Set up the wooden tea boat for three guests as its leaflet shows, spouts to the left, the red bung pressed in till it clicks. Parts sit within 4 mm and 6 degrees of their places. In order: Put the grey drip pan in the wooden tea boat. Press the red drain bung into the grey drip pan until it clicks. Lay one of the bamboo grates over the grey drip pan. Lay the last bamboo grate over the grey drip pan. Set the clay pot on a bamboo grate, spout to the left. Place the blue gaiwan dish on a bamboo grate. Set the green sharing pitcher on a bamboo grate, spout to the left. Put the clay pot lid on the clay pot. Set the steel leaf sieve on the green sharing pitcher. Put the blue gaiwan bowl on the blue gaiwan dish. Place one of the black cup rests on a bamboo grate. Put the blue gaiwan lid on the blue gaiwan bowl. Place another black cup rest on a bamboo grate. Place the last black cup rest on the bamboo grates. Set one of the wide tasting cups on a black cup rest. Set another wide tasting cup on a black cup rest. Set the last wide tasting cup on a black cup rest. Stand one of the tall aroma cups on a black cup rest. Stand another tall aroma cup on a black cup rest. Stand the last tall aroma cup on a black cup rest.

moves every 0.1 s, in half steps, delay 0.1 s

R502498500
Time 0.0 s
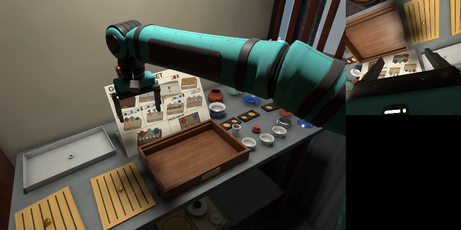C534 R471597388500600500409500458110

R498498498500502500500
R489500495500504500500
R463506490500512500500
R428516485500524500500
R390534481500536500500
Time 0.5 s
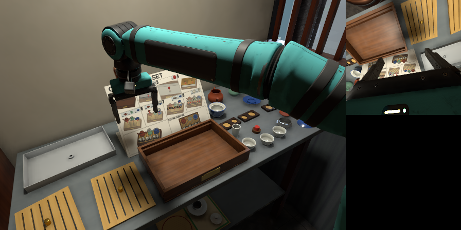C534 R467598387500600500407500462110

R363552481500542500478
R350572485500546502500
R344588491500548502471
R346604503500548502500
R347612517500548502476
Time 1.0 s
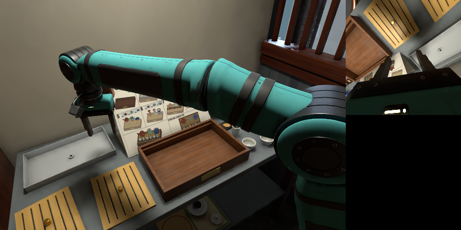C534 R439610384500600500400500492067

R349614533500548502500
R352612549500548502496
R360600566500548502500
R371586581500548502500
R392566585500544502500
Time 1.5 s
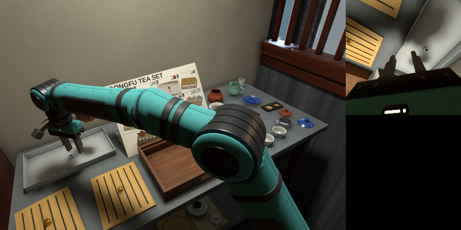C534 R402638394501600500406500533041

R417548577500536502500
R447528556500524502500
R475512531500512502500
R493502511
R500498502
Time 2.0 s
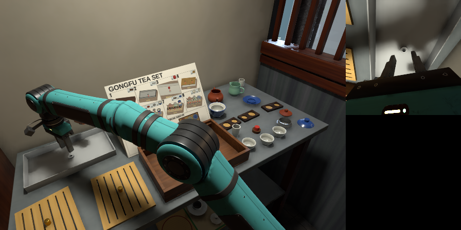C534 R387647407500600500415500552041

hold
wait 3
R502496498500502500500
R502498498
R502510498
R504522500
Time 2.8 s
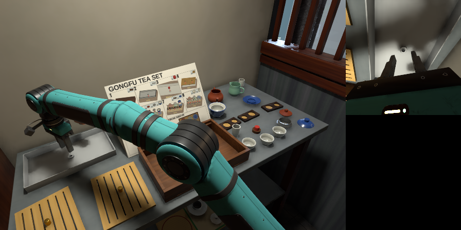C534 R386647408500600500415500553041

R504536500
R502540500
R502538498
R502532498
R502520500
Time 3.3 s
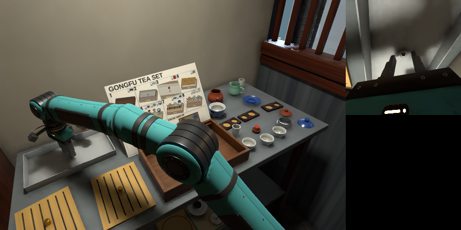C534 R386655408500600500415500553041

R502512500
hold
hold
R502498500500500500460
hold
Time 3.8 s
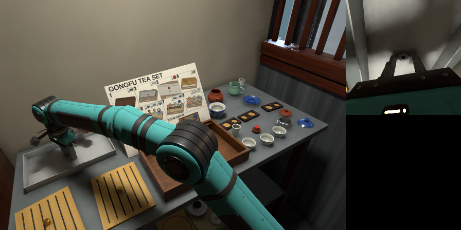C534 R386659408500600500415500553041

hold
R502496498
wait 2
R502486500
R502472500
R504440498
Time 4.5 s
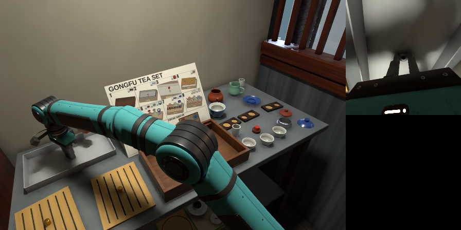C534 R386658408500600500415500553022

R504414498
R503400494
R504408483
R508436459
R513462430
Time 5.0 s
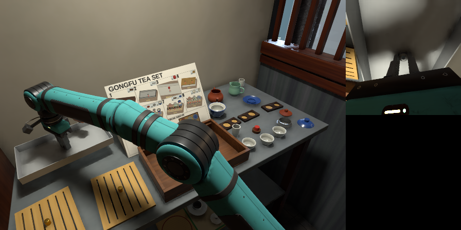C534 R386642407500600500415500553022

R523484403
R533492386500502500500
R544494377
R554494378
R569494387
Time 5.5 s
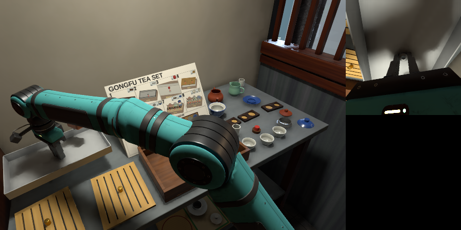C534 R391638386500600500416500554022

R582494397
R598494412500502500500
R609494427
R621494448
R629494465
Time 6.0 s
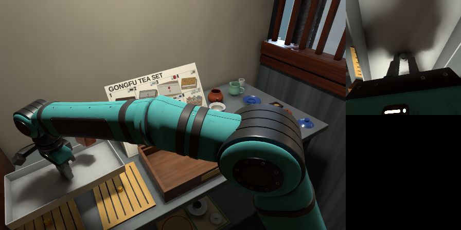C534 R410638364500600500416500555022

R633494485498502498500
R633496499
R632496513
R631496525
R630494533502502500500
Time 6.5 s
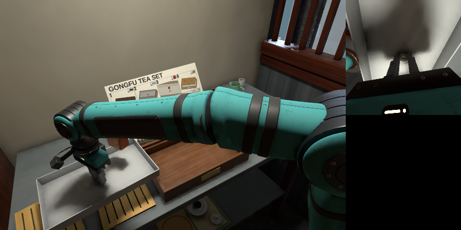C534 R439639360500600499417500555022

R629494541
R627494548
R624496552
R622496558500502498500
R621496562
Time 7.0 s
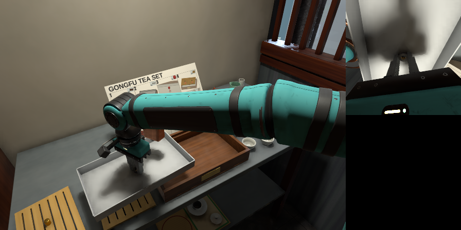C534 R467638369499600500417500556022

R619494566
R615494569502502500500
R614496571
R610496573
R604496574
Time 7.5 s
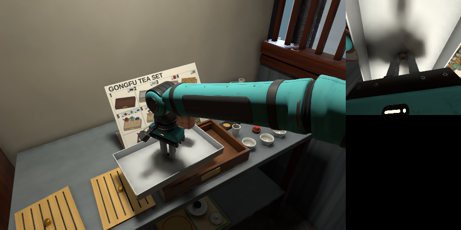C534 R493638384499600499418500557022

R593496569
R570502555502502498500
R546510538
R522516520
R507516507
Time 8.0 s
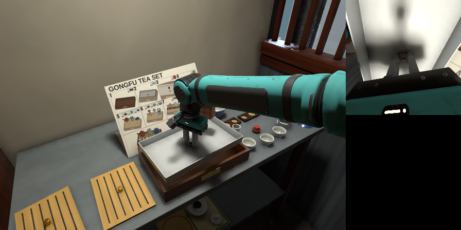C534 R512640397500600499418500558022

R502510502
hold
hold
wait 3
R502494498
hold
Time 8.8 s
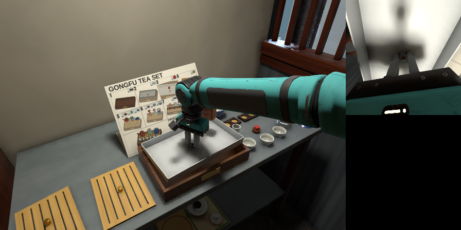C534 R513642398500600500418500558022

hold
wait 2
R502498498498508498500
R502502496496514498500
R502506496494512499500
R502510496496506498500
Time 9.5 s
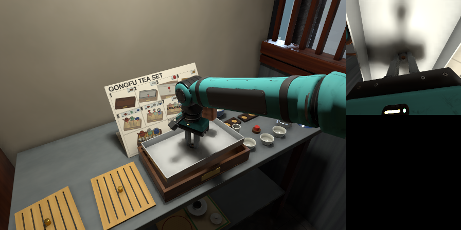C534 R513643398501600499421502561022

R502510498
R502510498
R500510500
R500510500
R500508502
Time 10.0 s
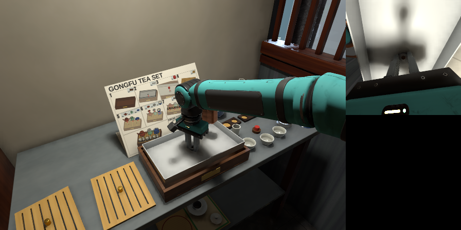C534 R513646398502600497423503563022

R500506502
R500504502
R500502502502500502500
R500502500504500502500
R500504498506500503500
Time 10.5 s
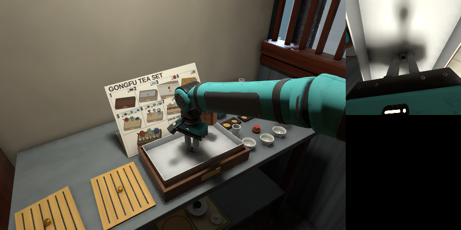C534 R512648398502600497423503563022

R502508498
R502510498
R502510498
R502510498
R502508498
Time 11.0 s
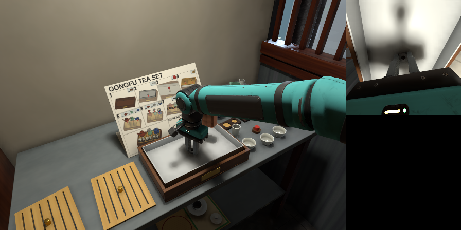C534 R512650398500600500423500563022

R502510498
R502510498
R502510498
R502508498
R502508498
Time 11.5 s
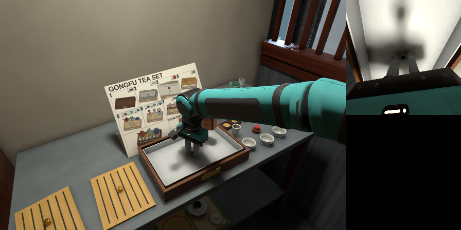C534 R512653398500600500423500563022

R502510500
R500508500
R500508500
R500504498
R502502498
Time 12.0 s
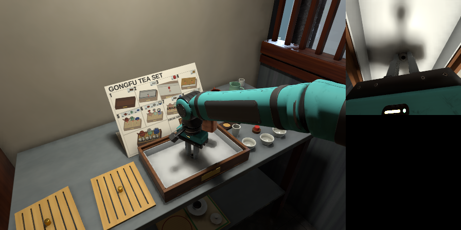C534 R512656398500600500423500563022

hold
hold
R502500500500500500514
hold
hold
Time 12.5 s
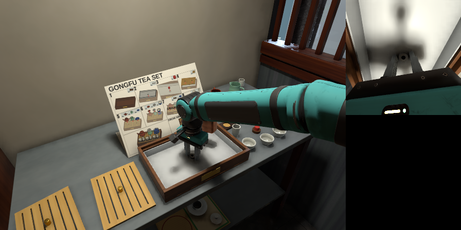C534 R512657398500600500423500563036

hold
R502494498
R502486498
R506462501
R513434505
R536416517
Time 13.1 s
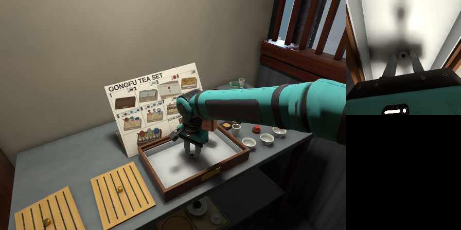C534 R513653398500600500423500563036

R567414531
R599432548
R622458558
R633484565
R639496567
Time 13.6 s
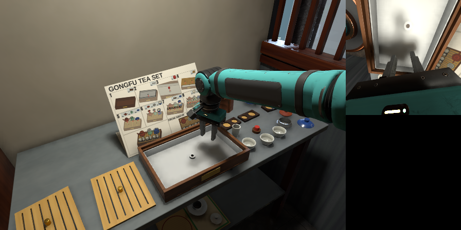C534 R531638407499600499423500563036

R641500568502500498503
R641500568
R641500568
R641500568
R637506567
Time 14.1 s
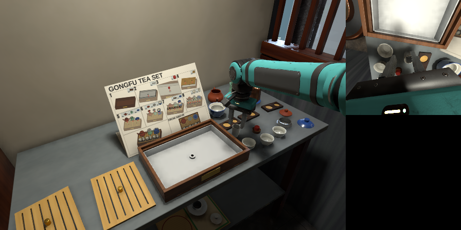C534 R562638423499600500423500563039

R629516562
R606532552
R574546535
R542550520
R519538508
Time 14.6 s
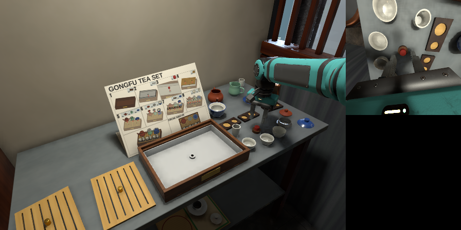C534 R586644435499600500423500563039

R506520501
R500508498500500500500
hold
hold
hold
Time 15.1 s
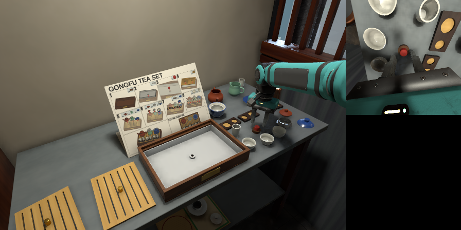C534 R588649435500600500423500563039

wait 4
R498496496
hold
hold
R500498498
hold
R500500498
R500508500
R498518500
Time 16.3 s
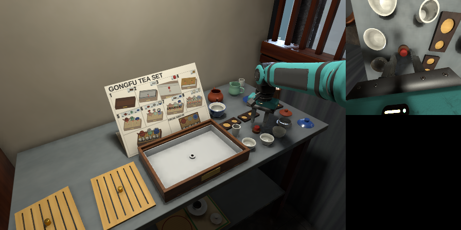C534 R588649435500600500423500563039

R498528500
R498532498
R500526498
R500518498
R500508498
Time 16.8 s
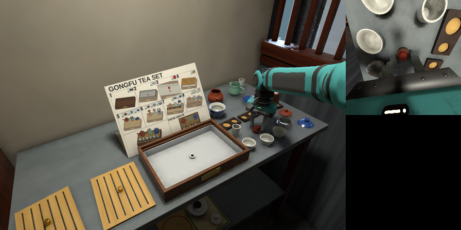C534 R587655436500600500423500563039

hold
hold
R500498498500500500461
hold
hold
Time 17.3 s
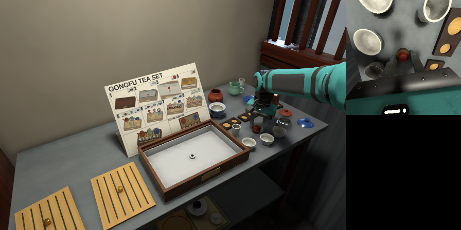C534 R587656436500600500423500563031

hold
hold
hold
R500488498
R498474496
R489444493
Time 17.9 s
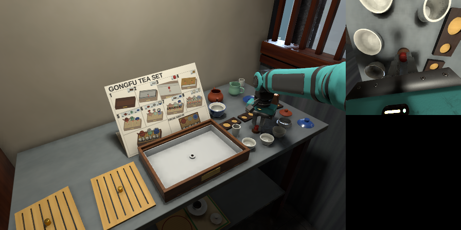C534 R587655436500600500423500563018

R477420486
R445408471
R413414454
R384438441
R368466431
